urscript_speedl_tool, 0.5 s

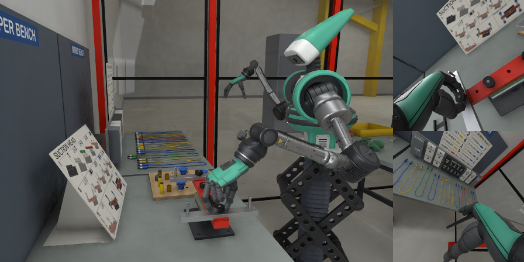R 240 159 1815, 0 100 0, -98 0 18, 96, tips 15 -12 123, 21 106 124, 4 106 125, -13 107 122, -28 104 102. L 64 353 720, 0 100 0, 98 0 20, 20, tips 16 -29 124, 24 -64 125, 5 -63 125, -10 -41 58, -21 -40 53. Base. Camera 463, 0 20 98, 100 -1 0

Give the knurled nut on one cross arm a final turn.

speedl(in_tool([0.000, 0.000, 0.000, 0.00, 0.00, 0.00]), a=5) # right
rq_move(0) # right
set_thumb([0.000, 0.000, 0.000]) # right
set_index([0.000, 0.000, 0.000]) # right
set_middle([0.000, 0.000, 0.000]) # right
set_ring([0.000, 0.000, 0.000]) # right
set_little([0.000, 0.000, 0.000]) # right
speedl(in_tool([0.000, 0.000, 0.000, 0.00, 0.00, 0.68]), a=5) # left
rq_move(244) # left
set_thumb([-0.004, 0.014, 0.009]) # left
set_index([0.000, -0.004, 0.002]) # left
set_middle([0.001, -0.007, 0.006]) # left
set_ring([0.001, -0.002, -0.002]) # left
set_little([-0.001, -0.003, -0.005]) # left
set_base([0.000, 0.000, 0.000])
